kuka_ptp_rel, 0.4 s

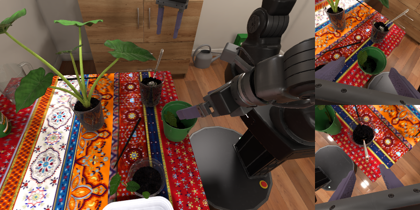R joints 88 -16 69 116 10 61 -83, 423 -273 1015, 11 19 -97, 87 -50 0, 60. L joints -53 -18 -46 136 -5 38 -53, 403 110 1011, 28 -50 -82, -87 -50 1, 110. Torso joints 535. Camera 571 400 1360, -13 -64 -76, -99 13 5

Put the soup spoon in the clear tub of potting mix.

R: PTP_REL {A1 -4.29, A2 -0.59, A3 -7.75, A4 0.36, A5 2.38, A6 1.44, A7 -4.57}
L: PTP_REL {A1 0.02, A2 -0.03, A3 0.09, A4 0.00, A5 -0.03, A6 0.04, A7 0.07}
